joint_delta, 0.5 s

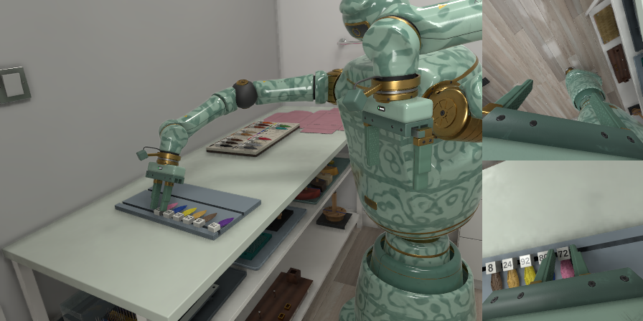R joints 107 26 -109 60 -87 55 -26, 736 -167 40, 36 32 -88, 65 -76 -1, 29. L joints 28 128 7 132 163 -98 67, 337 333 250, -4 0 -100, 1 -100 0, 110. Torso joints 194. Base. Camera 704 827 490, -21 -92 -33, -96 25 -10

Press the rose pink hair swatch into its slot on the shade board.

R494500501497499494500471
